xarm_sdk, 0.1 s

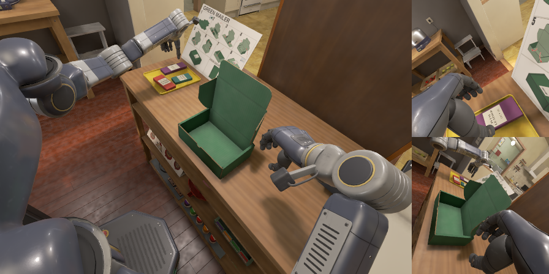R 502 -154 1088, 7 23 -97, 31 92 24, 36, tips 15 21 124, 21 73 126, 4 72 125, -13 73 122, -28 75 109. L 593 612 965, 13 7 -99, 11 -99 -5, 65, tips 15 -7 124, 21 -87 126, 4 -87 125, -13 -88 121, -27 -90 109. Base. Camera 204 -292 1485, 37 51 -77, 86 -51 7
right.set_servo_cartesian([502.3, -154.0, 1088.3, 166.1, -0.2, 161.6])
right.set_gripper_position(319)
right.move_thumb(14.8, 21.4, 124.4)
right.move_index(21.1, 72.7, 125.6)
right.move_middle(3.9, 72.3, 125.5)
right.move_ring(-12.5, 73.1, 121.9)
right.move_little(-27.6, 74.9, 109.3)
left.set_servo_cartesian([592.7, 612.0, 965.3, -176.8, -7.9, 6.1])
left.set_gripper_position(575)
left.move_thumb(14.7, -7.0, 124.1)
left.move_index(20.8, -86.7, 125.7)
left.move_middle(4.3, -87.2, 125.3)
left.move_ring(-12.5, -87.7, 121.3)
left.move_little(-27.1, -89.6, 109.1)
base.move(0.0, 0.0, 0.0)

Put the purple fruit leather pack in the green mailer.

right.set_servo_cartesian([502.2, -154.4, 1088.1, 166.0, -0.2, 161.6])
right.set_gripper_position(320)
right.move_thumb(14.6, 21.5, 124.6)
right.move_index(21.1, 72.5, 125.9)
right.move_middle(3.9, 72.2, 125.5)
right.move_ring(-12.6, 72.7, 122.1)
right.move_little(-27.7, 74.7, 109.3)
left.set_servo_cartesian([591.8, 611.9, 955.3, -176.8, -7.9, 6.1])
left.set_gripper_position(578)
left.move_thumb(14.7, -6.8, 124.6)
left.move_index(20.7, -86.9, 125.7)
left.move_middle(4.3, -87.3, 125.3)
left.move_ring(-12.5, -87.2, 121.3)
left.move_little(-27.1, -89.6, 109.3)
base.move(-0.1, 0.1, 0.0)
